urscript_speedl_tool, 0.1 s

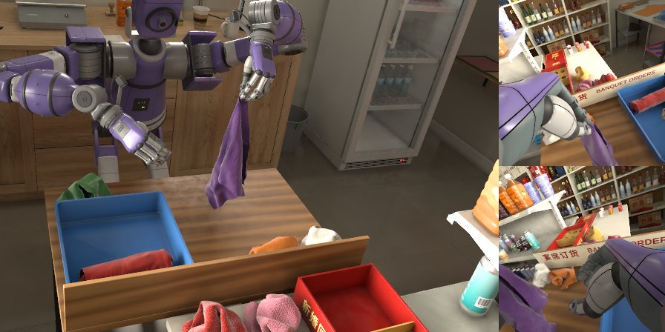R -115 685 1150, 76 58 31, 38 0 -92, 31, tips 15 24 124, 21 70 125, 4 69 126, -12 70 121. L 72 537 1229, -29 95 -12, -44 -2 90, 0, tips 14 -38 125, 20 -50 126, 4 -48 126, -13 -47 121. Base. Camera 927, 8 52 85, 99 -16 0

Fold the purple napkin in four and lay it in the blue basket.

speedl(in_tool([0.000, 0.000, 0.000, 0.00, 0.00, 0.00]), a=5) # right
rq_move(172) # right
set_thumb([0.000, 0.000, 0.000]) # right
set_index([0.000, 0.000, 0.000]) # right
set_middle([0.000, 0.000, 0.000]) # right
set_ring([0.000, 0.000, 0.000]) # right
speedl(in_tool([0.009, -0.003, 0.009, -0.01, -0.42, -0.41]), a=5) # left
rq_move(255) # left
set_thumb([0.000, 0.000, 0.000]) # left
set_index([0.000, 0.000, 0.000]) # left
set_middle([0.000, 0.000, 0.000]) # left
set_ring([0.000, 0.000, 0.000]) # left
set_base([0.000, 0.000, 0.00])
